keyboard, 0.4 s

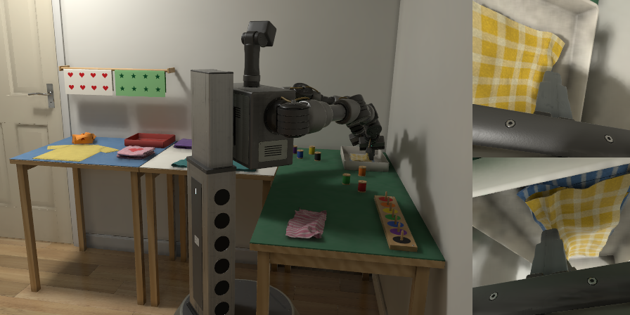R 653 523 2060, 21 83 52, -97 12 21, 0. L 675 521 2187, 51 82 26, 86 -45 -25, 0. Base. Camera 1332, 0 25 97, 100 -1 0

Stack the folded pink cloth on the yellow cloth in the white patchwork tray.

R> a1 f7 w1 L> f7 l1
